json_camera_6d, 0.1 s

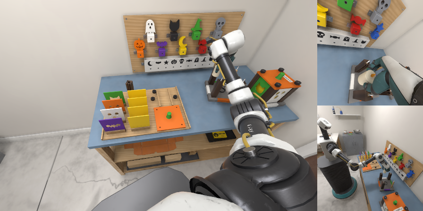R 348 -217 750, -3 63 77, 54 -64 55, 33, tips 15 21 125, 24 69 126, 6 69 125, -10 42 56, -22 42 51. Base. Head -29 49. Camera 642, 1 -63 -78
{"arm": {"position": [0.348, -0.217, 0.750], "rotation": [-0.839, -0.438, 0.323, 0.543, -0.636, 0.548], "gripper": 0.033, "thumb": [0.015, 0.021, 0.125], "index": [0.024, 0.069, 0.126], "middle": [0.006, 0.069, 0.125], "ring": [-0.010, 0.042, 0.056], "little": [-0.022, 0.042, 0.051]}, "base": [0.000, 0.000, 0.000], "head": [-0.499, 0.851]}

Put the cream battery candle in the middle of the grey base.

{"arm": {"position": [0.398, -0.227, 0.742], "rotation": [-0.825, -0.457, 0.333, 0.564, -0.630, 0.534], "gripper": 0.018, "thumb": [0.016, 0.039, 0.121], "index": [0.022, 0.058, 0.123], "middle": [0.006, 0.062, 0.123], "ring": [-0.010, 0.043, 0.056], "little": [-0.021, 0.041, 0.052]}, "base": [0.000, 0.000, 0.000], "head": [-0.500, 0.848]}
